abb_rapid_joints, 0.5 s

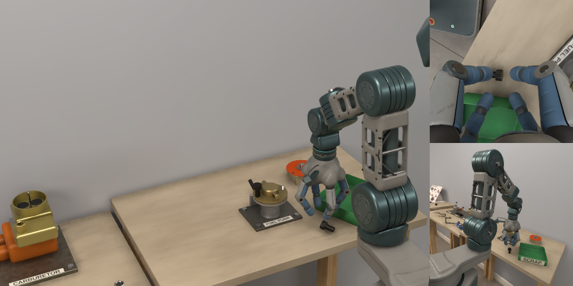R joints 27 -4 -2 135 0 46 10, 457 -180 70, 0 0 -100, 84 -54 0, 44, tips 0 -31 157, 31 0 157, 0 31 158, -32 0 158. Torso joints 590. Base. Camera -461 1125 1142, 62 -62 -48, -72 -69 -4
MoveAbsJ [27.5,-4.0,-2.0,135.4,-0.4,46.3,9.6], vmax, fine, tool0;
g_MoveTo 43.5;
Set_thumb [0.0,-31.2,157.2];
Set_index [31.1,0.0,157.4];
Set_middle [0.0,31.4,157.6];
Set_ring [-31.6,0.0,157.5];
Set_torso [590.3];
Set_base [0.0,0.0,0.0];

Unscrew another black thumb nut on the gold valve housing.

MoveAbsJ [16.3,9.1,-3.0,126.4,-0.1,56.4,58.5], vmax, fine, tool0;
g_MoveTo 44.2;
Set_index [31.3,0.0,157.4];
Set_middle [0.0,32.1,157.5];
Set_ring [-31.3,0.0,157.5];
